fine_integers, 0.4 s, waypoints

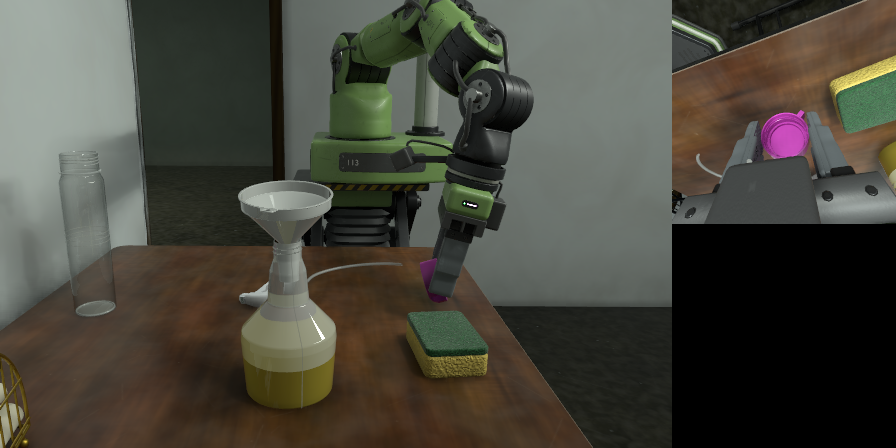R 544 83 51, -3 -22 -97, 99 -14 0, 49. Camera 1187 -51 285, -97 0 -25, 0 100 1
54376,8349,5141,22528,19557,-2556,4910

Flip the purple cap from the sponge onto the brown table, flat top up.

52554,8830,3714,20131,19214,-4708,4518
